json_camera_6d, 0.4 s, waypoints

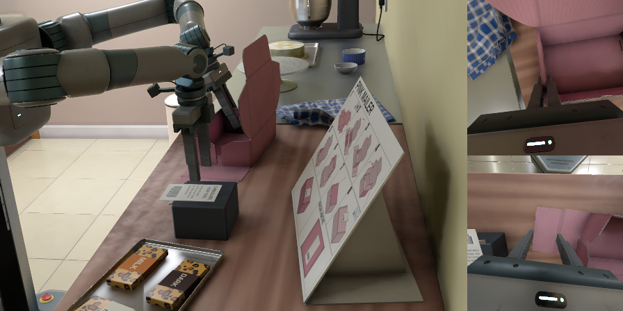R -77 30 1440, 9 89 44, 32 -44 84, 61. L 11 -93 1766, 45 87 21, -33 38 -87, 9. Base. Camera 619, -6 -92 -38
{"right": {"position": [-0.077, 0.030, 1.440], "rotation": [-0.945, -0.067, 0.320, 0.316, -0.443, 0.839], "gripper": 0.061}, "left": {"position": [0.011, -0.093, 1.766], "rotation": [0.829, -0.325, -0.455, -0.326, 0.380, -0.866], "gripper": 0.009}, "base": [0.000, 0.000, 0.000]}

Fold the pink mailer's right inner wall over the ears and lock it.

{"right": {"position": [-0.080, 0.041, 1.438], "rotation": [-0.945, -0.067, 0.319, 0.315, -0.440, 0.841], "gripper": 0.061}, "left": {"position": [0.011, -0.085, 1.770], "rotation": [0.829, -0.327, -0.454, -0.325, 0.379, -0.867], "gripper": 0.000}, "base": [0.000, 0.000, 0.000]}
